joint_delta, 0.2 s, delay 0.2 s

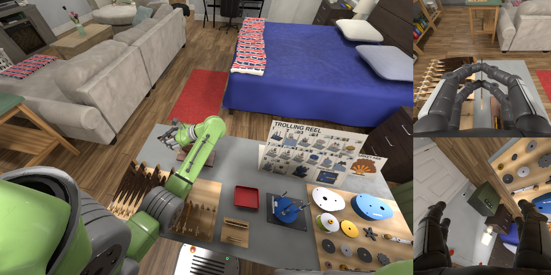R joints 80 -5 57 74 148 104 14, 180 -760 276, 11 -63 -77, 63 64 -44, 126, tips 18 -74 147, 18 74 147, -18 74 147, -18 -74 147. L joints -18 -16 75 47 59 148 -66, 484 277 255, 2 84 -54, 100 -3 -2, 0, tips 19 4 145, 18 -7 145, -18 -6 145, -18 5 145. Torso joints 830. Base. Head 12 52. Camera 106 13 814, 60 13 -79, 21 -98 0

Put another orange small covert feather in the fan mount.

Rt500500500i500500500m500500500r500500500 L508521487490497498513500t499471479i500544463m500544463r500458465 B500500500 E500500
